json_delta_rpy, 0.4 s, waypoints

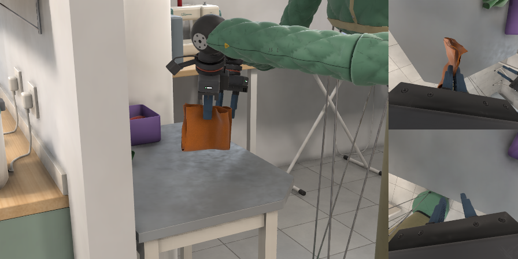R 481 -143 92, 19 19 -96, 71 -70 0, 35. L 643 203 201, -5 -33 -94, -31 -89 33, 4. Base. Camera 1019 1442 560, -25 -92 -30, -96 27 -2

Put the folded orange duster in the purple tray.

{"right": {"position": {"x": 0.0, "y": -1.0, "z": -0.1}}, "left": {"position": {"x": 45.8, "y": -114.2, "z": 30.4}, "rotation": {"roll": 16.7, "pitch": -3.4, "yaw": -21.0}, "grip": 0.00}}
